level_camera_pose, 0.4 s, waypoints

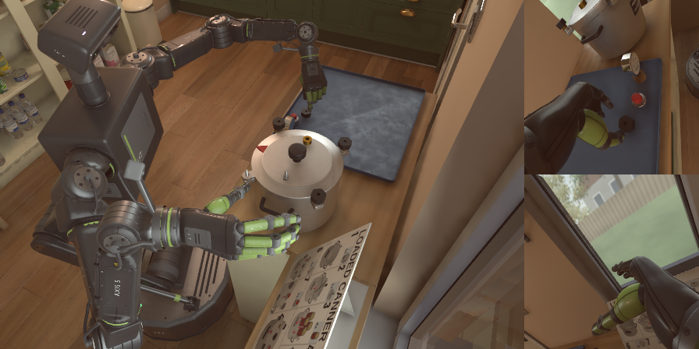R -13 486 347, 76 25 61, 65 -20 -73, 96, tips 15 -12 123, 21 106 124, 4 106 125, -13 107 122, -28 104 102. L 120 827 1012, 0 100 0, -17 0 98, 29, tips 15 -16 124, 15 -77 125, 7 -43 74, -10 -40 66, -22 -39 60. Base. Camera 898, -3 77 64, 100 4 0
R497622337576525561565480427096t500500500i500500500m500500500r500500500l500500500 L530707503500600500483500598029t500500500i500500500m500500500r500500500l500500500 B500500500

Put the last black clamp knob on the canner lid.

L529718504501600500481500598029t501501500
